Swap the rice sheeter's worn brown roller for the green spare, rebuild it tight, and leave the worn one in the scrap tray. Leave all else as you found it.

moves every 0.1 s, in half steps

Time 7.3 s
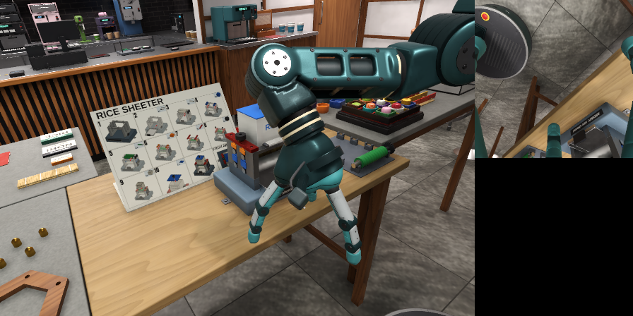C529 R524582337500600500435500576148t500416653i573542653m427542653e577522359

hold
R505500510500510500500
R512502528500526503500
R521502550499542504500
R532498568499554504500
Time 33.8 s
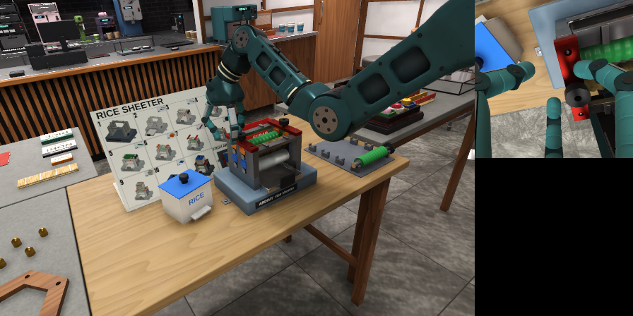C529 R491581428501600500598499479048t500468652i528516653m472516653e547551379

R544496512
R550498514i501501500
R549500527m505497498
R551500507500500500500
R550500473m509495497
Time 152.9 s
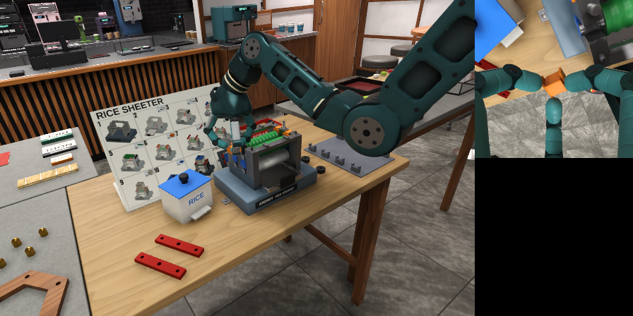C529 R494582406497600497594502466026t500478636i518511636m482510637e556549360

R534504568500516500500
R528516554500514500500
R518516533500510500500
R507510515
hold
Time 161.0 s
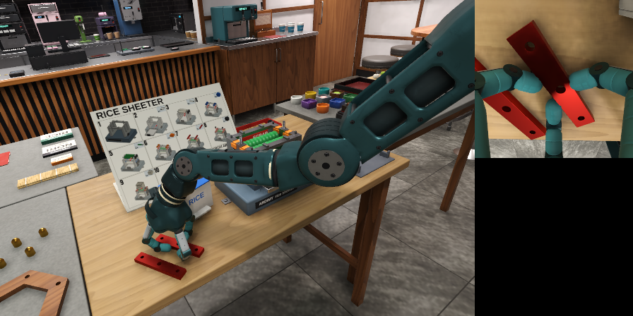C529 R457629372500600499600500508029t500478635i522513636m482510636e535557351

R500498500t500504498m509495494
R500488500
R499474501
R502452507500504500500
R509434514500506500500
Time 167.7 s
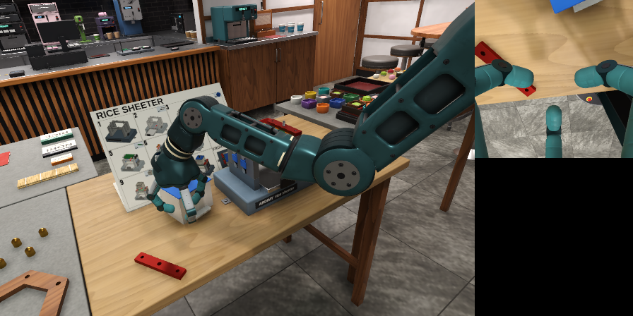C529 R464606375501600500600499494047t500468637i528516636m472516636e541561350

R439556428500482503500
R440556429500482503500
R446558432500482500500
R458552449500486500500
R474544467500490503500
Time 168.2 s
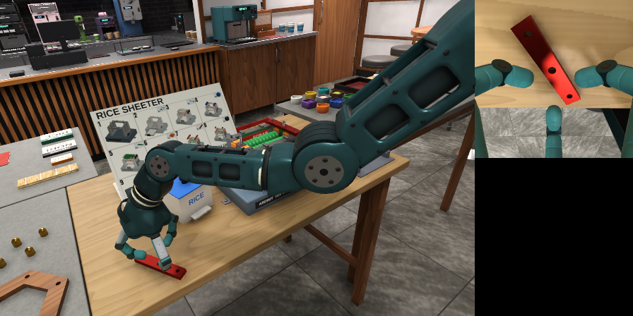C529 R450621359502600501600498508047t500468637i528516636m472516636e531555345

R488524486500494503500
hold
R499498501
hold
hold
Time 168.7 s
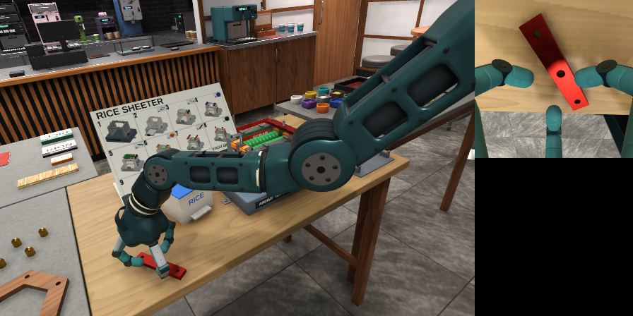C529 R449623358501600501599499510047t500468637i528516636m472516636e529554344

R500514503499502501500
R500526503499504501500
R500530503
R500526503500502500500
R500518503500502500500
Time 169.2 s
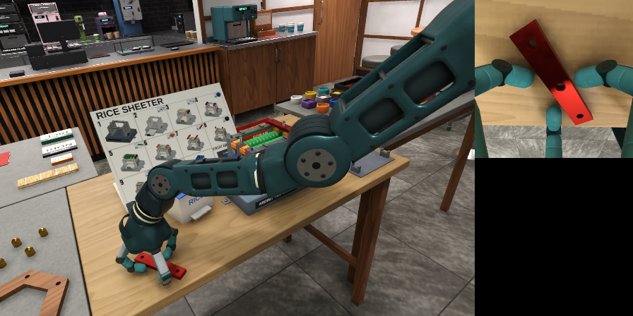C529 R449629358500600500600500508047t500468637i528516636m472516636e528553345

hold
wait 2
R501500499t500504500i495497500m505497500
Rt500510500i491495500m510495500
Rt500510500i490494500m510494500
Rt500511500m510494500
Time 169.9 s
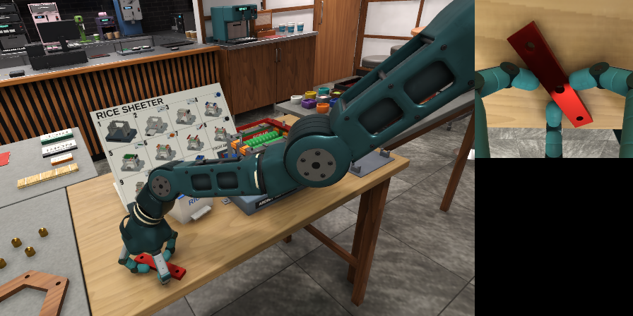C529 R449629358500600500600500508032t500476637i522513637m479512637e528553345

Rt500498499i498499499m501499499
Rt500500497i493496495m504498496
R500502500t500503495i489493492m507496493
Rt500505496m509495493
hold
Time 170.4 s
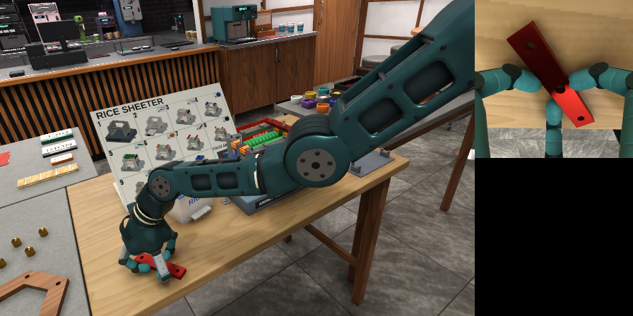C529 R449630358500600500600500508030t500477635i522513636m481511635e528553345

hold
R500492500
R500482500
R509472511500502500500
R523464530
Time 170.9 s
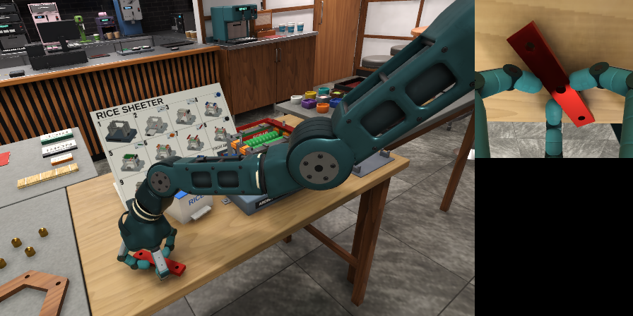C529 R449626359500600500600500507029t500478634i522513636m482510635e530554345

R538456553500504500500
R547444567500508500500m507496495
R551432571499510499500
R550426569499512499500
R546422565500514500500
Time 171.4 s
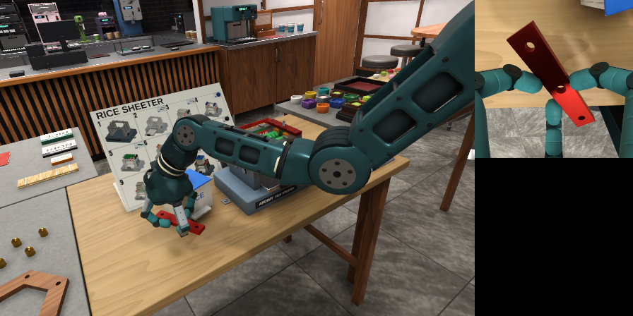C529 R461610375499600500600501500029t500478634i522513636m482510635e540561350

R544418564501514499500
R544416564500516497500
R546416565499520499500
R549422568500522500500
R553432572501524499500
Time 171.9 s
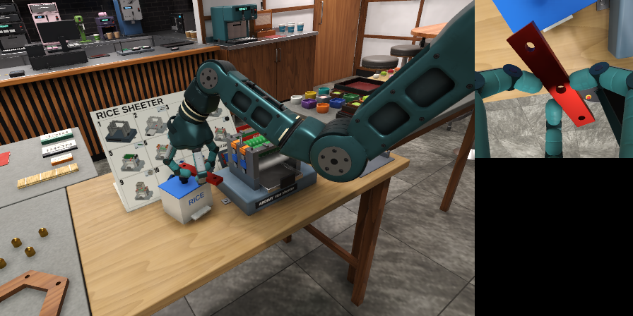C529 R473589393499600500599501483029t500478634i522513636m482510635e542559358

R557444576500526497500
R563456582499526499500
R565470586500524500500
R566482587500522500500
R560494576501520499500
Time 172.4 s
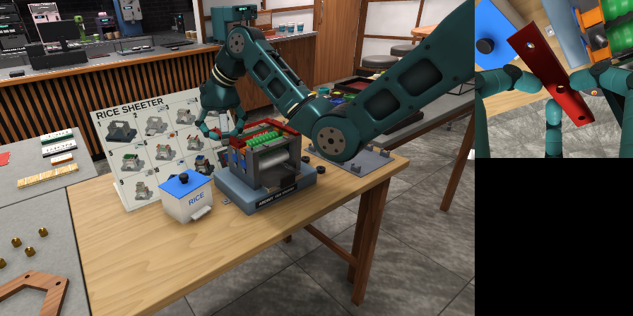C529 R490579415499600499592501461029t500478634i522513636m482510635e547557370

R547506558501514499500
R528510535501508499500
R512506514
hold
hold
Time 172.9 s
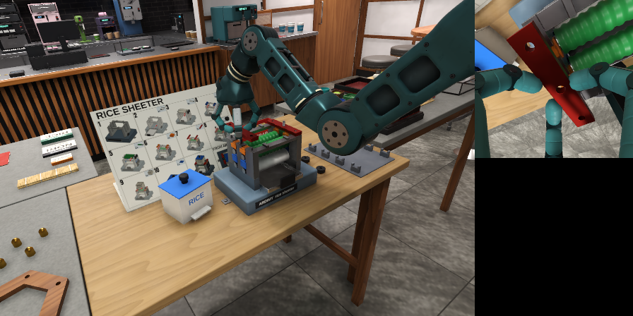C529 R497580423500600500589500455029t500478634i522513636m482510635e550556373

R500502500500504497500
R499510501500506497500
R499522501
R499532499
R500532497
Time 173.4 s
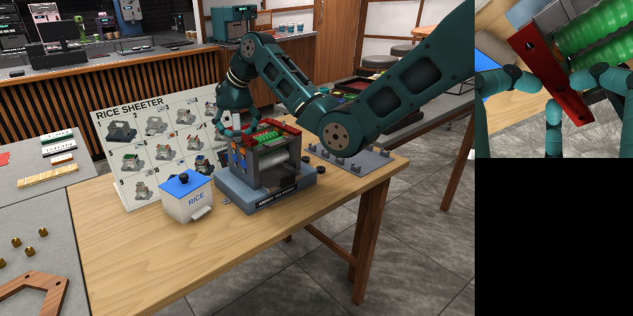C529 R497584424501600500588499452029t500478634i522513636m482510635e550557372

R501524499
R500512500
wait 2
R500500500
Rt500503498
Rt500500499i493496496m503498497
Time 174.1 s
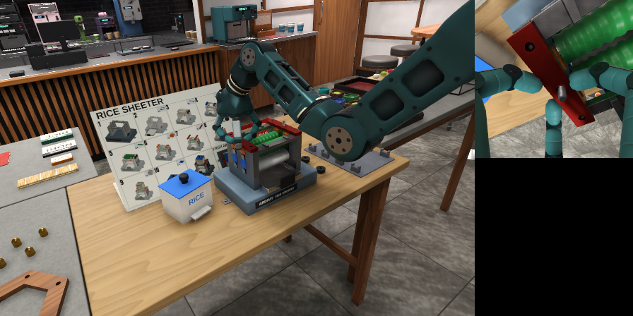C529 R497588424501600500588499452029t500478634i522513636m482510635e551558371

Rt500494502i500500499m496502500
Rt500491502i504503500m491505501
Rt500491502i505503501m490506502
Ri505503501
R500496500i502501500
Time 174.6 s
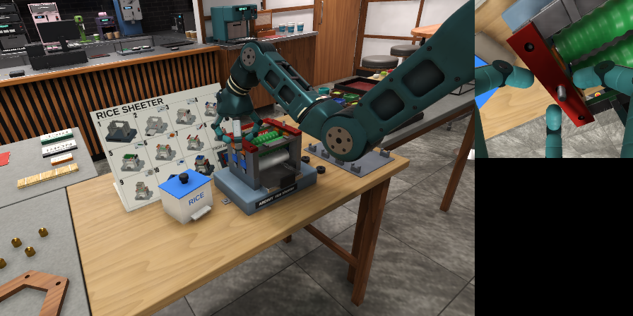C529 R497588423501600500588499452046t500468636i527516637m473516636e551558371

R500480500m499500500
R500464500
R504460501
R506464503
R509472503t500501500
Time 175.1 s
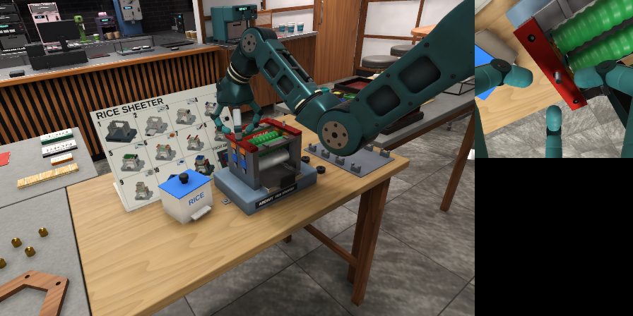C529 R497580424501600500588499452048t500468636i527516636m472516636e550556373

R509478503
R506488503
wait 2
R500500500
hold
Rt500494506i505503506m495503506
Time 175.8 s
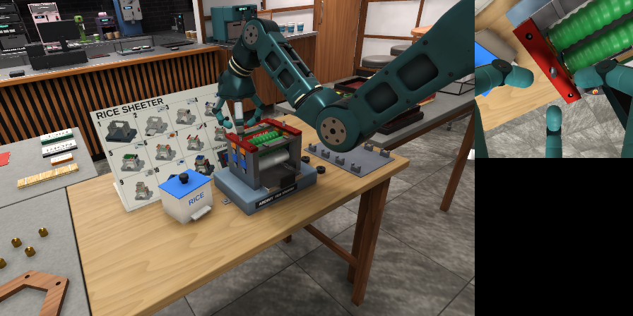C529 R499577424501600500588499452047t500468636i527516636m472516636e549555374

Rt500481513i519511515m481511515
Rt500463516i530518516m470517516
Rt500457510i535520510m466520510
Rt500468503i527516502m473516502
Rt500483499i516509499
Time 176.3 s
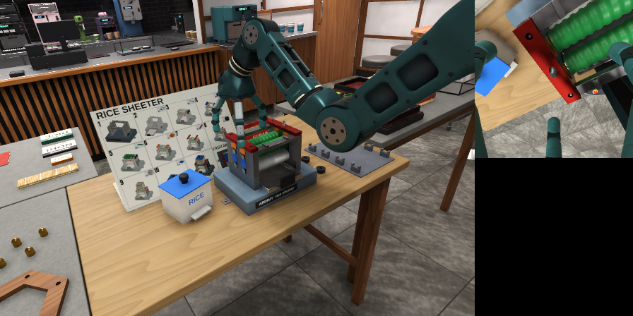C529 R499577424501600500588499452138t500422654i566538654m434538654e549555374

hold
Rt500498499
R504500501t500506500i498499500m502499500
R524496512t500513500i493496500m507496500
R552490524t500513500i490494500m509495500
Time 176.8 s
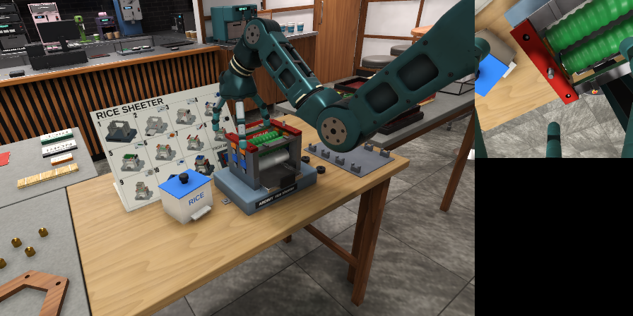C529 R501577425501600500588499453142t500422653i569540653m431540653e550556375

R576488536t500509499i491495499m509495499
R592488546t500505499i491495499m509495499
R599490552t500504500i491495500m509495500
R599492552t500504500i489494500m510494500
R599500550t500506500i489494500m510494500
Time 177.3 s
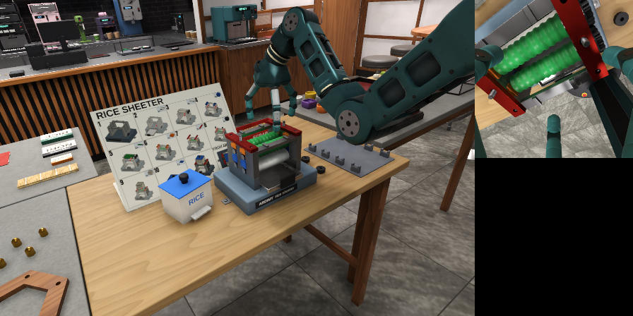C529 R524574437501600500588499452111t500434653i554531653m445532653e562556382

R597510545t500507500i490494500m510494500
R597528537t500508500i490494500m510494500
R596546527500498500500t500508500i489494500m510494500
R584566516t500508500i490494500m510494500
R570580508500498500500t500508500i490494500m510494500
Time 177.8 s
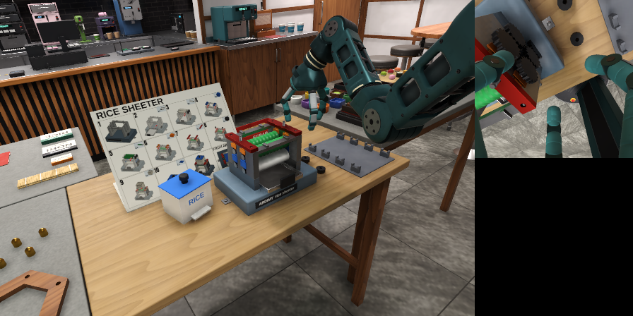C529 R549583446500600500588500453080t500446653i538522652m461523653e576559383

R555592503t500509500i490494500m511494500
R544600500t500512500i496497500m505497500
R531606499t500512500i496497500m505497500
R520604499t500512500
R511586500t500502499i496497499m505497499
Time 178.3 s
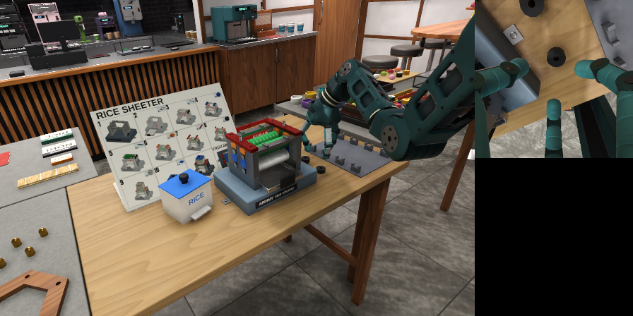C529 R560610447500600499589499454054t500463653i529517652m471517653e582565375

R504562498t500505498i490494497m510494497
R501532499t500501500i499500500m501500500
Rt500506499i496498499m504498499
R500500500t500500501i504503501m495503501
Rt500501501i503502501
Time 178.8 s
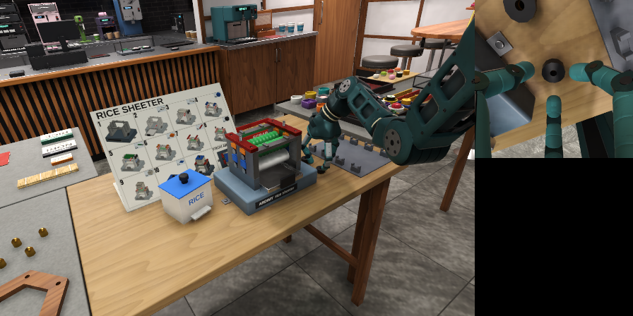C529 R561618447501600500589499454043t500468652i524514651m476514651e582566373

Rt500500501m496502501
hold
R500502500
R500512500
R500524500501498501500
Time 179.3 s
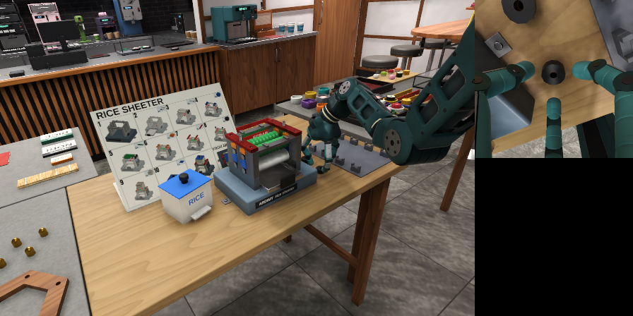C529 R561620447500600500589500454048t500467653i527516652m472516652e582566373

R500530500
R500528500
R500516500
hold
R500500500
hold
Rt500503500i498499500m502499500
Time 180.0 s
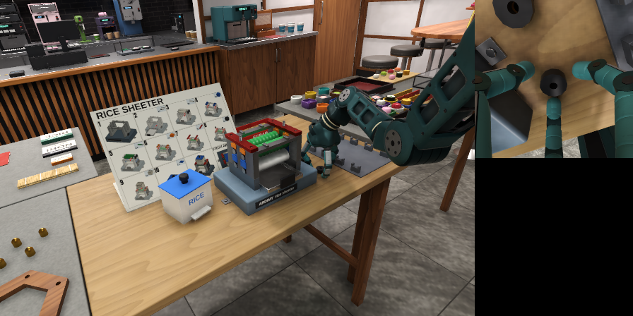C529 R561625447500600500589500455048t500467653i527516652m472516652e583566373

Rt500509500i493496500m507496500
R500502500t500512500i490494500m510494500
Rt500511500i490494500m510494500
Rt500504498i495497498m505497498
Rt500507497i491495496m509495496
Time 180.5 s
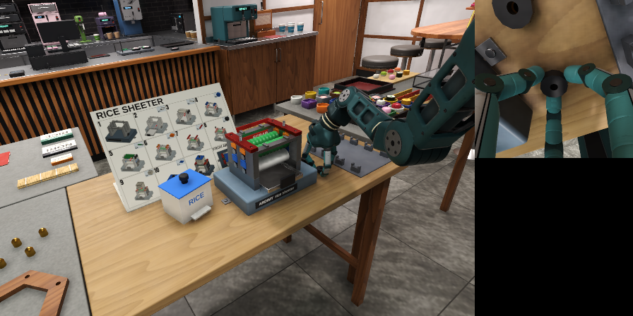C529 R561625447500600500589500455026t500479652i519511652m481511652e583566373

Rt500511495i487492493m513493493
hold
hold
hold
R500498500
R500488500
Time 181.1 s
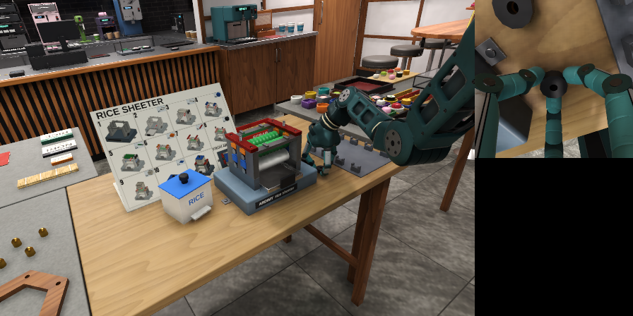C529 R561625447500600500589500455024t500480652i518510652m483510651e583566373

R497474500
R496458499500494500500
R490444499500486500500
R479428505499480501500
R468416516499478501500
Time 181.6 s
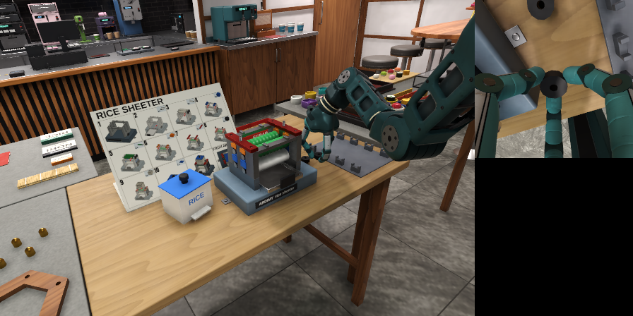C529 R557610447499600500594501465024t500480652i518510652m483510651e582565375

R463414528500476500500
R460416536500474500500
R456418532499474499500
R453418524499472499500
R446420507500472500500
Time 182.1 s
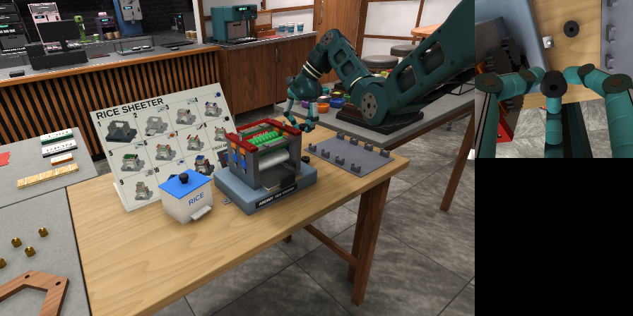C529 R547590455500600500599500486024t500480652i518510652m483510651e576552390

R442422489499474501500
R441430472500476500500
R444440460500480500500
R455458460500484500500
R468472467499490501500
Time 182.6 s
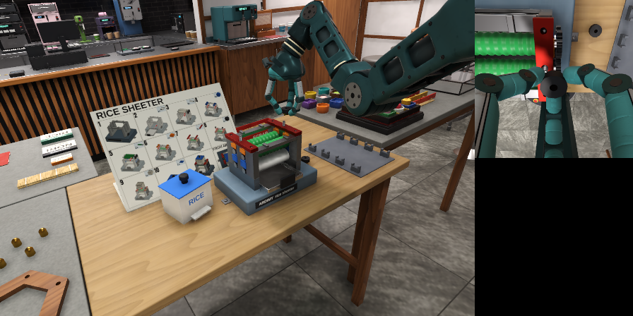C529 R532572447500600501600500507024t500480652i518510652m483510651e567547393

R484488482499494501500i489492494m511493495
Ri489492494m511493495
R500500500i489492494m510493495
R500500500i489492494m510493495
R500502500i489492494m511493495
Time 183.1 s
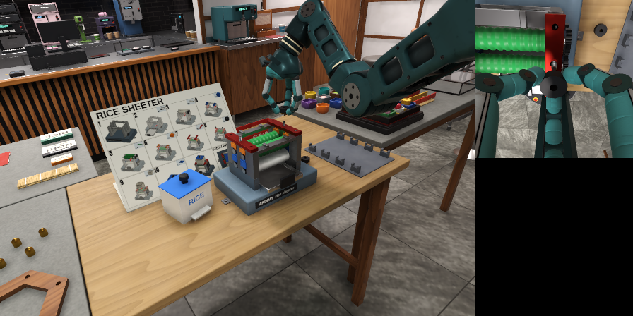C529 R530571445499600500600501509024t500480652i517510652m482510651e566547393

R500514500i489492494m511493495
R501528501i489492494m510493495
R501532501i489492494m510493495
R501526501i489492494m510493495
R500522500i489491494m510493495
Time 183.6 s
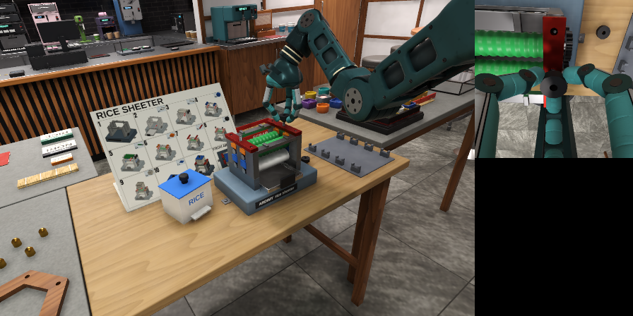C529 R531578446499600500600501509024t500480652i517510652m482510652e567549391

R500518500i489491494m510493495
R500512500i489491494m510493494
Ri489491494m510493494
Ri489491495m510493495
Ri489491494m510493495
Rt500508497i492493496m508494497
Rt500503499i497498499m503498499
Rt500499500i501500500m499500500
Rt500499500i501501500
R500502500t500498500i502501500m499501500
